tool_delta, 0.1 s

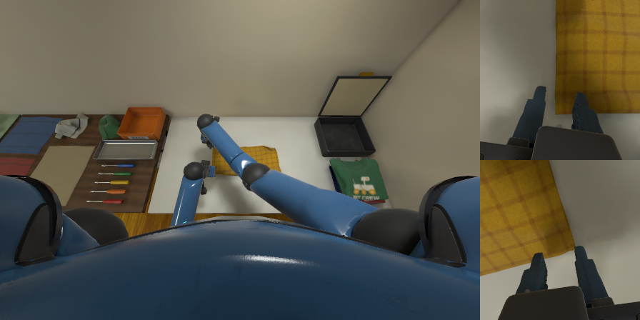R -137 746 466, 1 99 12, -99 0 10, 35. L -152 748 326, 7 90 43, 99 -1 -14, 34. Base. Head 0 63. Camera 796, 0 89 45, 100 0 0

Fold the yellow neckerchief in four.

R503508505499499490500 L500500500
